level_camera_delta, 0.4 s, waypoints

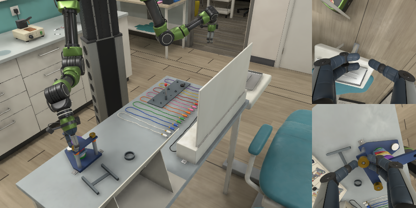R -368 770 859, 0 100 1, -54 -1 84, 23, tips 0 -23 144, 12 16 146, -12 17 146. L 371 728 1881, 0 100 -1, 34 1 94, 17, tips 0 18 130, 12 -17 131, -12 -16 130. Base. Camera 909, -2 55 83, 100 3 0

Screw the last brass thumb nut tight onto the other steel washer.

R500500499500387499501t500500502i500501501m500499501 L500500500500500500499t500499500i500500500m500500500 B500500500
